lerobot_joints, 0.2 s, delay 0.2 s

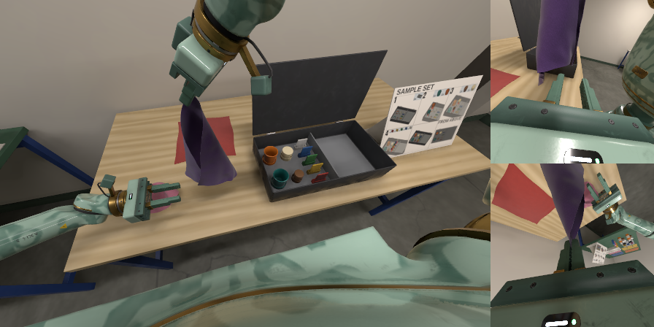R joints 137 27 -111 117 -87 48 -163, 421 21 422, 32 51 -80, -85 52 0, 2. L joints 59 61 -96 102 -14 54 -146, 366 129 170, 1 -100 -7, -100 -1 0, 32. Torso joints 379. Base. Head -14 55. Camera 122 -17 604, 56 -14 -82, -24 -97 0
{"right_j1.pos": 137.4, "right_j2.pos": 26.6, "right_j3.pos": -110.9, "right_j4.pos": 116.7, "right_j5.pos": -86.7, "right_j6.pos": 48.5, "right_j7.pos": -162.7, "right_grip.pos": 2, "left_j1.pos": 58.6, "left_j2.pos": 61.1, "left_j3.pos": -96.3, "left_j4.pos": 101.7, "left_j5.pos": -13.8, "left_j6.pos": 53.8, "left_j7.pos": -146.4, "left_grip.pos": 29, "t1.pos": 378.6, "forward.pos": 0.0, "left.pos": 0.0, "turn_left.pos": 0.0, "pan.pos": -13.9, "tilt.pos": 55.0}

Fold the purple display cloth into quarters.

{"right_j1.pos": 138.0, "right_j2.pos": 26.3, "right_j3.pos": -111.6, "right_j4.pos": 116.7, "right_j5.pos": -86.0, "right_j6.pos": 47.7, "right_j7.pos": -162.7, "right_grip.pos": 0, "left_j1.pos": 59.7, "left_j2.pos": 57.4, "left_j3.pos": -98.1, "left_j4.pos": 102.6, "left_j5.pos": -10.2, "left_j6.pos": 48.5, "left_j7.pos": -146.5, "left_grip.pos": 23, "t1.pos": 379.2, "forward.pos": 0.2, "left.pos": -0.1, "turn_left.pos": 0.0, "pan.pos": -13.8, "tilt.pos": 55.0}
